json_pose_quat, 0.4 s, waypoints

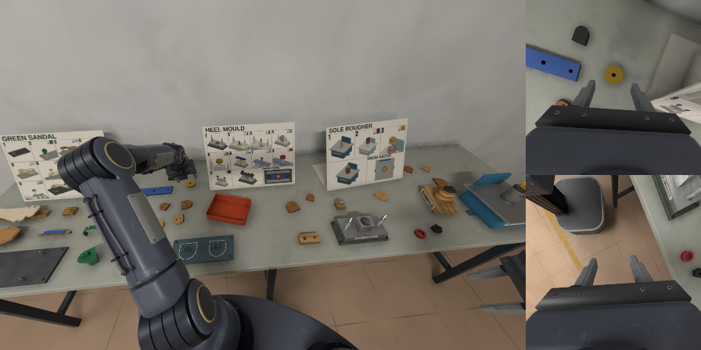R 333 -452 177, -1 34 -94, 100 3 0, 60. L 526 547 79, 29 23 -93, 62 -79 0, 66. Base. Camera 49 24 712, 67 21 -71, 30 -95 0
{"right": {"position": [0.333, -0.452, 0.177], "rotation": [0.123, -0.686, -0.707, -0.121], "gripper": 0.060}, "left": {"position": [0.526, 0.547, 0.079], "rotation": [0.061, -0.928, -0.321, -0.178], "gripper": 0.066}, "base": [0.000, 0.000, 0.000]}

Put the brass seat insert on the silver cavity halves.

{"right": {"position": [0.332, -0.454, 0.178], "rotation": [0.125, -0.685, -0.708, -0.119]}, "left": {"position": [0.545, 0.561, 0.022], "rotation": [0.061, -0.928, -0.320, -0.181]}, "base": [0.000, 0.000, -0.001]}
